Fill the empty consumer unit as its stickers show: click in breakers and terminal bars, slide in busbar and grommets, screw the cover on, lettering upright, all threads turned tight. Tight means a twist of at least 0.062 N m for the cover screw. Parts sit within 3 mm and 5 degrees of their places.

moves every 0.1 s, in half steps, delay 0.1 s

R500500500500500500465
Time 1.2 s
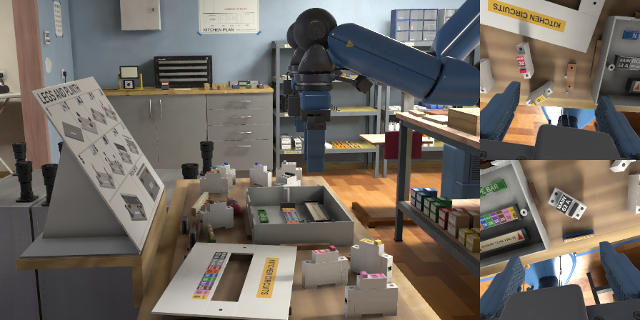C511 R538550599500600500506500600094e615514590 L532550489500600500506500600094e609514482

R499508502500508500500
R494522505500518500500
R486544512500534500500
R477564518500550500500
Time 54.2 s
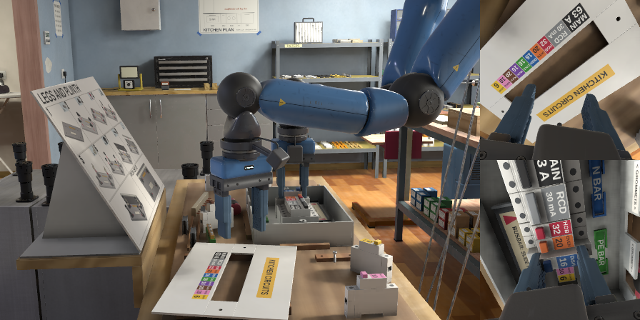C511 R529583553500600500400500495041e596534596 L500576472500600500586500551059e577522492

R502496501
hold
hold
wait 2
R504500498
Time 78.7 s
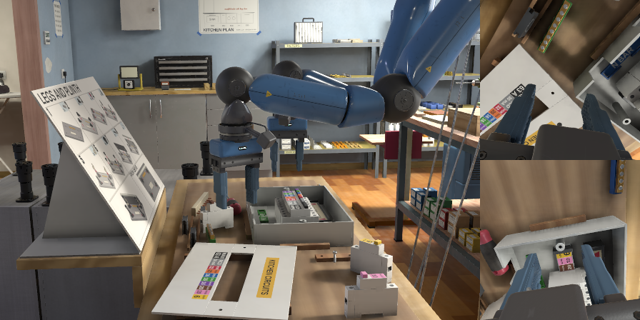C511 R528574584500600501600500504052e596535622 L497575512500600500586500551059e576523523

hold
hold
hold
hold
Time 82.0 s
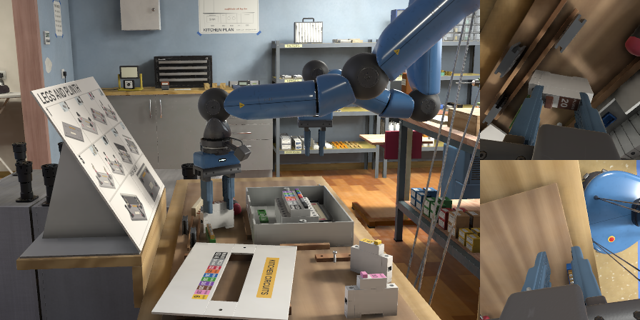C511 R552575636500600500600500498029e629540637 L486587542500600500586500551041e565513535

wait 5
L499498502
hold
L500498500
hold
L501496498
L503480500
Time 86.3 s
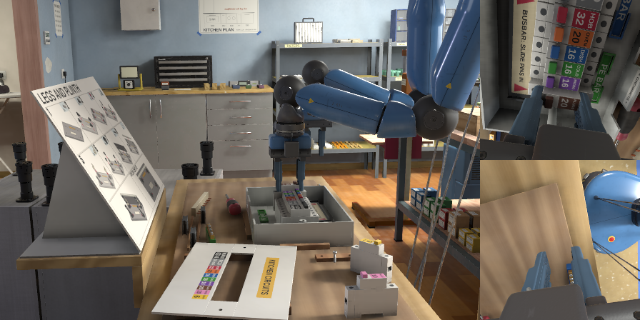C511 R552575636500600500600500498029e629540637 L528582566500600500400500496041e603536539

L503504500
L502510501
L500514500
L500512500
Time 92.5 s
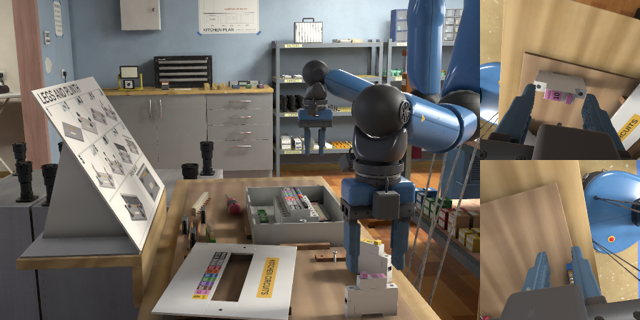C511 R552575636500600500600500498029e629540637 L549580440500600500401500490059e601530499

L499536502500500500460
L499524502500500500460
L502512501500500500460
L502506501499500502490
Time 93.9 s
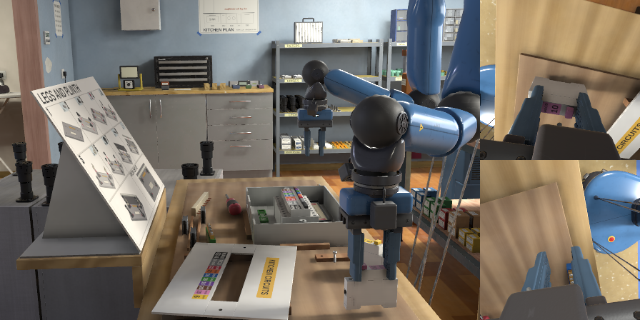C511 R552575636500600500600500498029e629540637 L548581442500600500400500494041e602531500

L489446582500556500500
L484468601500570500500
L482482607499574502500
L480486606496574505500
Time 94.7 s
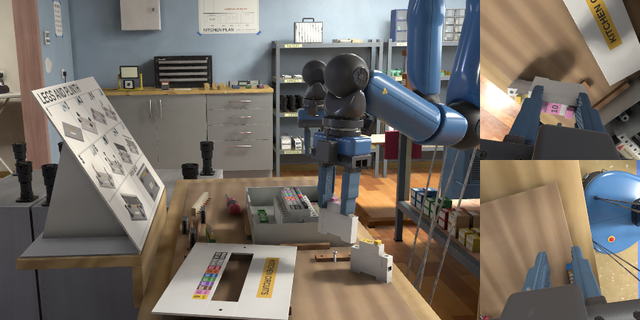C511 R552575636500600500600500498029e629540637 L541569484493600497444499583041e611538520

L481486608495576504500
L481488608495576504500
L479488607496576505500
L478486609496574505500
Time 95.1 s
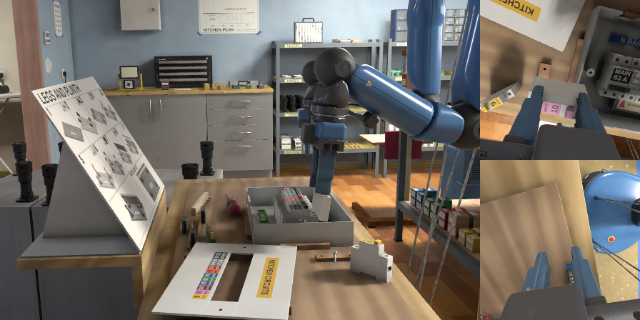C511 R552575636500600500600500498029e629540637 L537566508488599497499503600041e615539526

L480486610495574504500
L481486608495576504500
L481486608495576504500
L480486610495574504500
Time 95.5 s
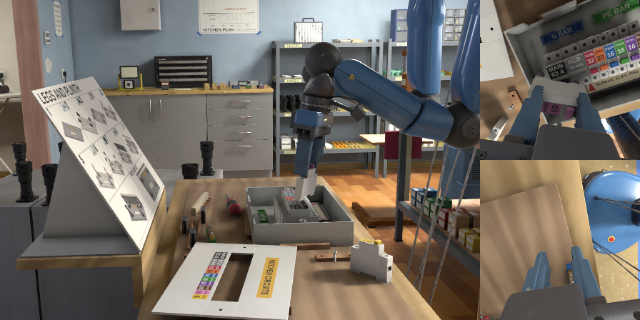C511 R552575636500600500600500498029e629540637 L533563532485599500554508584041e614539529

L480486610495574504500
L480486610495576504500
L481488608493576502500
L483494605493572500500
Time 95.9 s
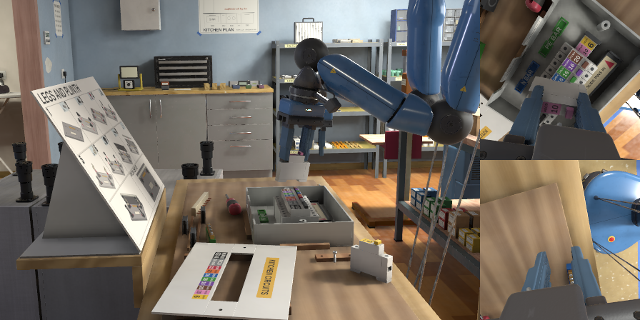C511 R552575636500600500600500498029e629540637 L529560557484599504591513540041e609538534

L489528577492552487500
L496562545490532477500
L502574517492516481500
L504572501497504490500
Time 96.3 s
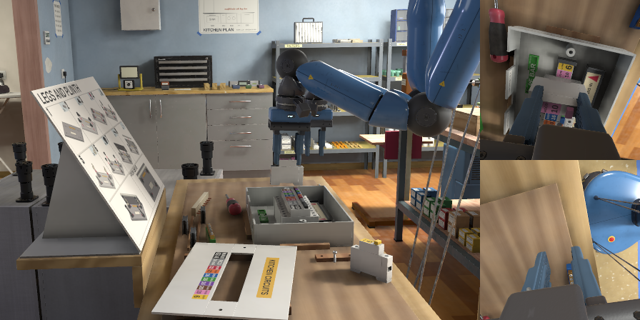C511 R552575637500600500600500498029e629540637 L527569571497600501600503505041e600535541

L505560494
L505544494
L502522497
hold
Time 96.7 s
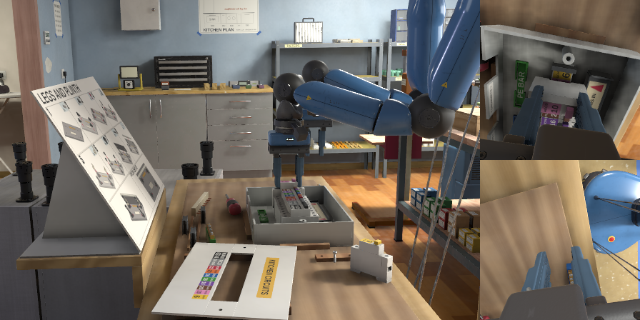C511 R552575636500600500600500498029e629540637 L528581570499600501600501505041e601535540

hold
hold
L502500497498500499500
L506502495
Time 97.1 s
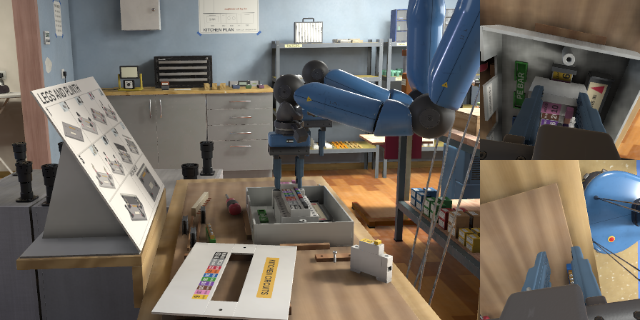C511 R552575636500600500600500498029e629540637 L528582570499600501600501505041e602535540

L505504496498500499500
L502508497
L500512500
L501514498
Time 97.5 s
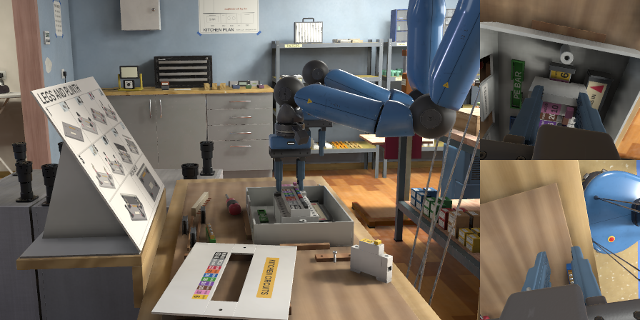C511 R552575636500600500600500498029e629540637 L529583570500600500600500505041e602535540

L501516498
L501522498
L501526498
L501528498
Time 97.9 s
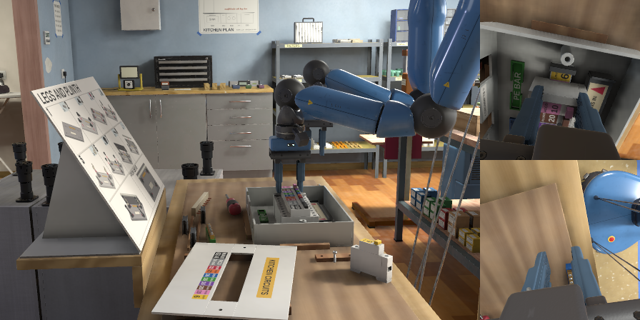C511 R553575636499600500600501498029e629540637 L528584570500600500600500505041e602535540

L501534498
L501532498
hold
hold
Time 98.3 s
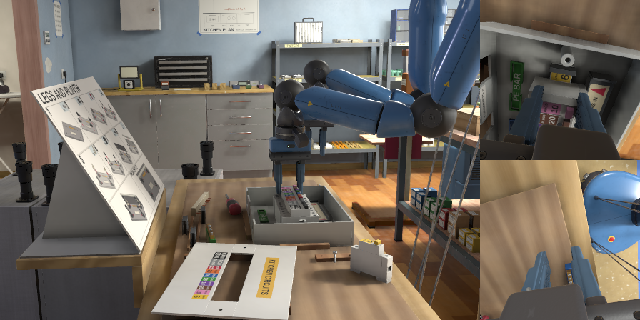C511 R553575636499600500600501498029e629540637 L528585570500600500600500505041e602535540

hold
L501524498
L501518498500500500511
L500510500
L500504500
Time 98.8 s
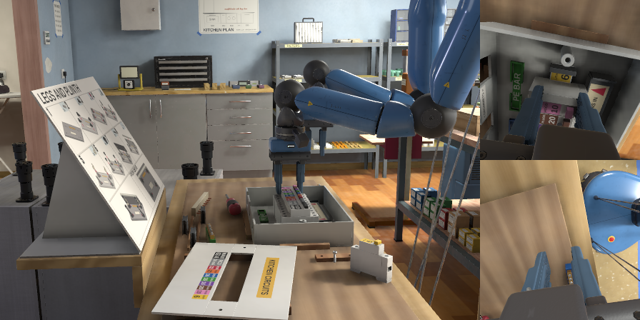C511 R553575636499600500600501498029e629540637 L528585570500600500600500505041e602535540

L500502500
hold
hold
R500500500
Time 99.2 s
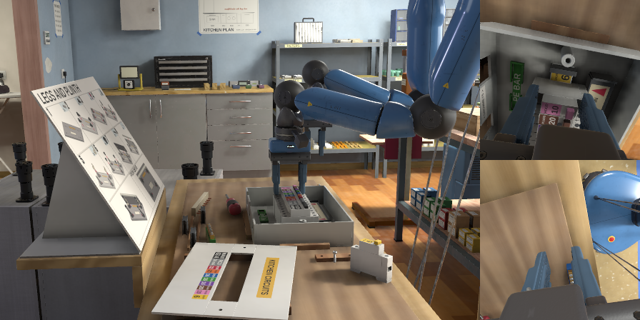C511 R552575636500600500600500498029e629540637 L528585570500600500600500505052e602536540

hold
L500496500
L500482500
L502466494500496500500
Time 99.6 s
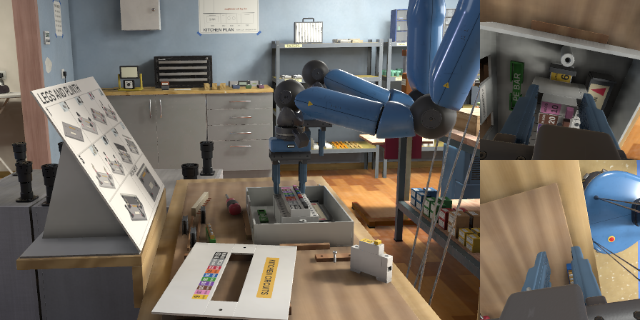C511 R552575636500600500600500498029e629540637 L528584570500600500600500505052e602535540

L508452473498480499500
L517450448498462499507
L526468422500446500500
L533490402500432500500
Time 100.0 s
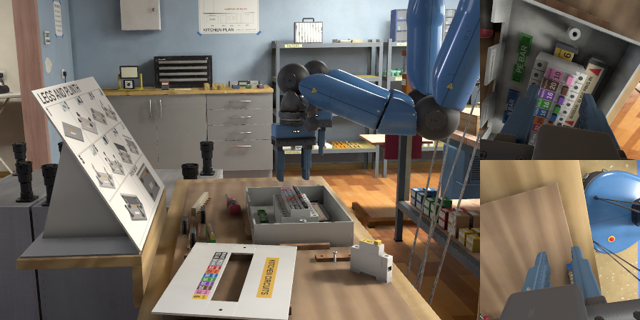C511 R552575637500600500600500498029e629540637 L531574562500600499597501525052e603536538

L535500394500426500500
L535504394500424500500
L534504395499424502500
L534504395499426502500
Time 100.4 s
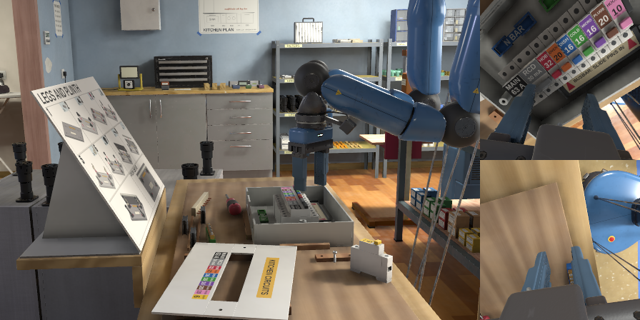C511 R552575636500600500600500498029e629540637 L538574538500600500568500574059e613539531

L536504397500426500500
L534502395500424500500
L535502394498424499500
L535504394498426499500
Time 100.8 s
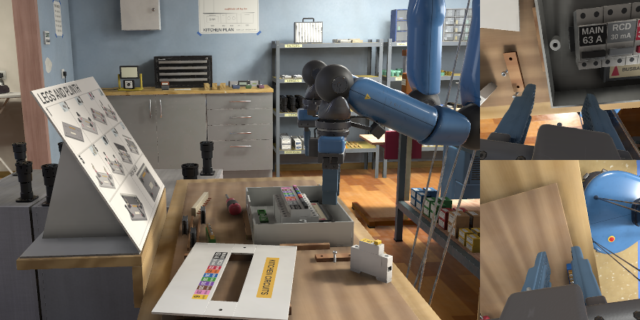C511 R552575636500600500600500498029e629540637 L546575515499600500516500599059e621540528

L534504395498426499500
L534504395498426499500
L532502401500430500500
L529502412500438500500
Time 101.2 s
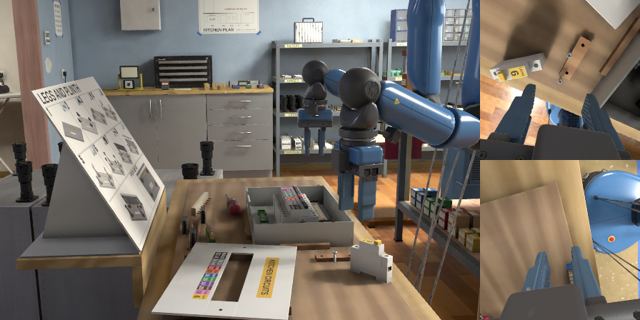C511 R552575636500600500600500498029e629540637 L554575492500600500460500592059e622540527

L521502433498454499500
L512502454497468500500
L507502478497484500500
L502500494
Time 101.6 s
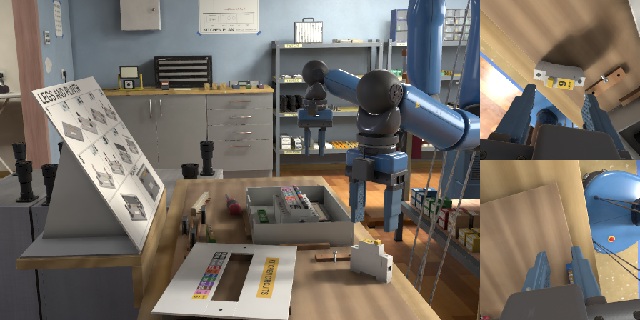C511 R552575636500600500600500498029e629540637 L558576479500600500433500575059e620539524

hold
hold
L500510500
L500524500
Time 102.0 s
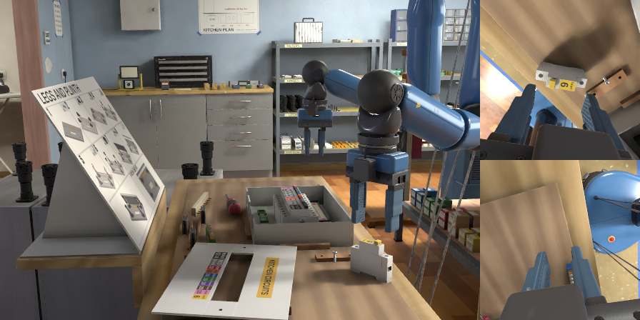C511 R552575636500600500600500498029e629540637 L558576479500600499433500574059e620539524

L499536502
L499542504503498500460
L500538503502498501460
L500528500500500500460
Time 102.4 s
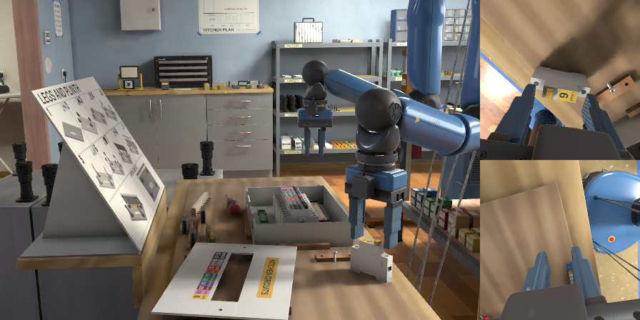C511 R552575636500600500600500498029e629540637 L558584479500600501433500574059e622539525

L500514500
hold
L500500500500500500460
L500500500500500500490
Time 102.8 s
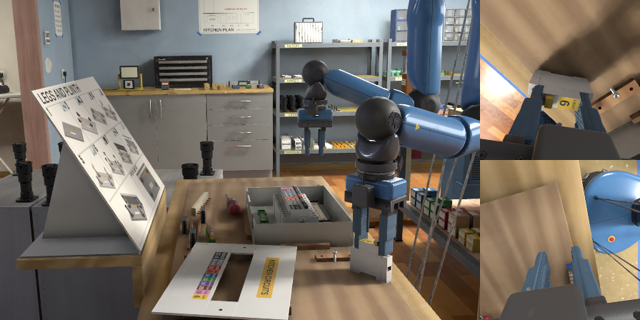C511 R552575636500600500600500498029e629540637 L558587479500600500433500574041e622540525

L500500500500500500490
L500500500500500500490
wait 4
L500482500
L499460504
L494436511496496505500
L489420524494492508500
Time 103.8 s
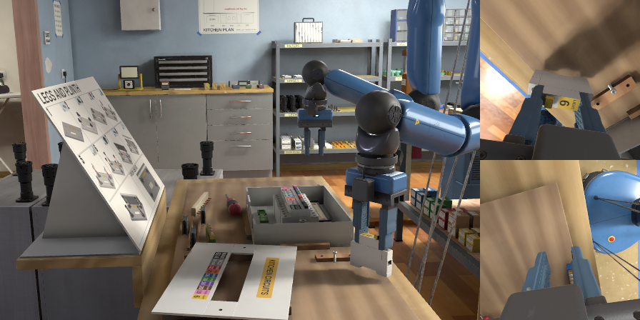C511 R552575636500600500600500498029e629540637 L558583479500600500433500574041e622540525

L481424551495486514500
L472438577494480518500
L465460596499476514500
L461478608507472510500
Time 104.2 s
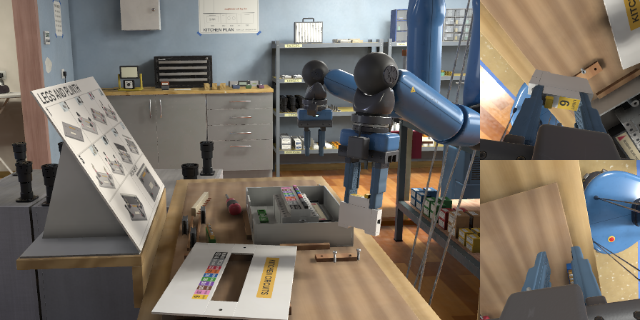C511 R552575636500600500600500498029e629540637 L554567490491599495425497567041e624540527

L462490614510472507500
L460492615510472507500
L460492615511470506500
L462492617512470504500
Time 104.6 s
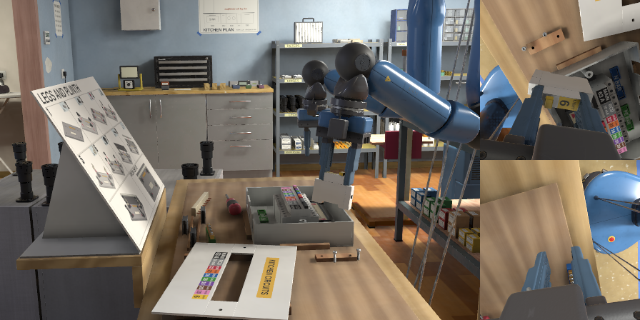C511 R552575636500600500600500498029e629540637 L545563515485599497414489549041e625540529

L462492617513472502500
L461490618513470502500
L462490617513470500500
L462492617511470498500
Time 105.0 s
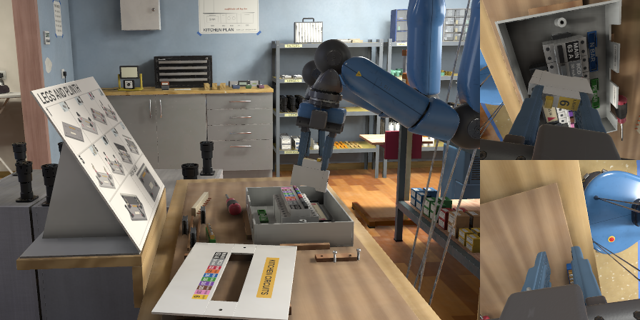C511 R552575636500600500600500498029e629540637 L537561541483599501405484527041e618539531

L462492614511470496500
L464496611509472494500
L472518594502476487500
L483544570497482478500
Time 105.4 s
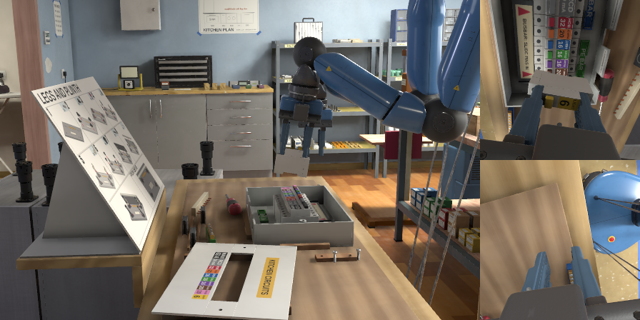C511 R552575636500600500600500498029e629540637 L529560566486599505401486504041e605536538

L491564536494490481500
L500574507495496486500
L505564494
L504544491
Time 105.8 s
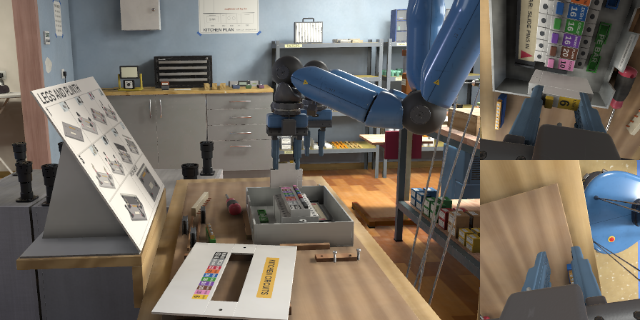C511 R552575637500600500600500498029e629540637 L527573575500600500400500495041e598534543

L504522495
hold
hold
hold
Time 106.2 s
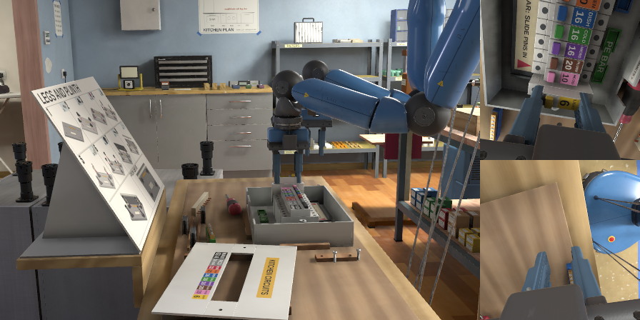C511 R552575636500600500600500498029e629540637 L528579574500600501400500495041e600534542

L500508497
L501516496500502500500
L502516497
L506514499
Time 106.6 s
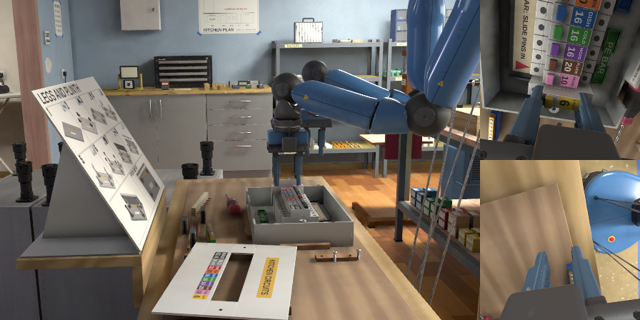C511 R552575636500600500600500498029e629540637 L527581574500600501400500495041e600534542

L504508501
hold
hold
L501502498
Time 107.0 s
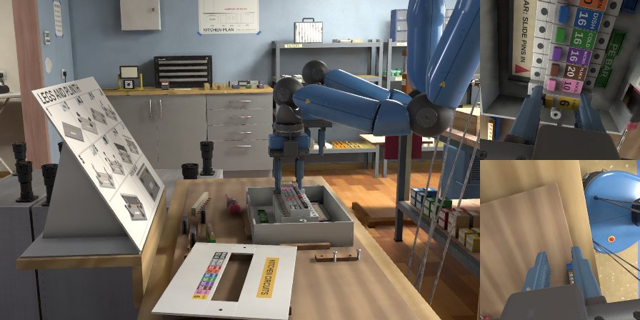C511 R552575636500600500600500498029e629540637 L528583574500600500400500496041e601535542

L501506498
L500510500
L500516500
L502520501
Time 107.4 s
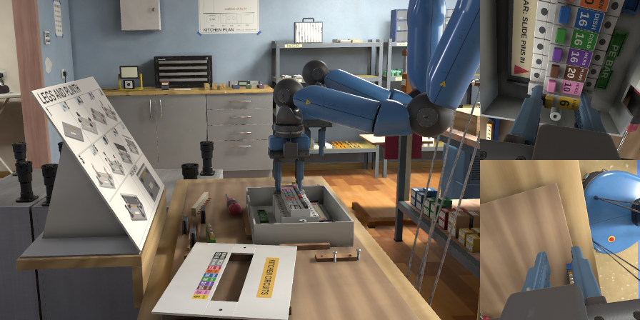C511 R552575636500600500600501498029e629540637 L528584574500600500400500495041e601535542

L502524501
L503526500
L501526498
L501532498
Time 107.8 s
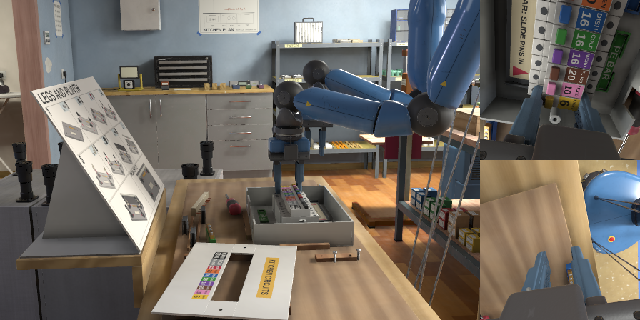C511 R552575636499600500600501498029e629540637 L528586574500600500400500495041e601535542

L503536500
L503538500
L503540500
hold
hold
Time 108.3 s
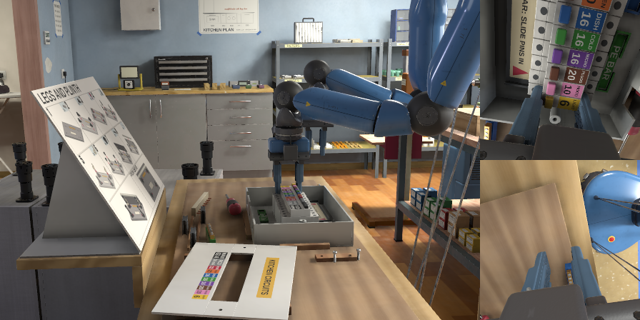C511 R553575636499600500600501498029e629540637 L528586574500600500400500495041e600534542

L502532501
L500522500500502500511
L500512500
L500504500
L502502501
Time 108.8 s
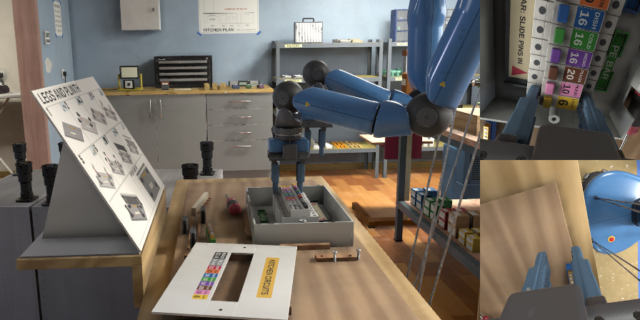C511 R552575636500600500600500498029e629540637 L528586574500600500400500495051e600535542

L502502501502500501500
hold
hold
hold
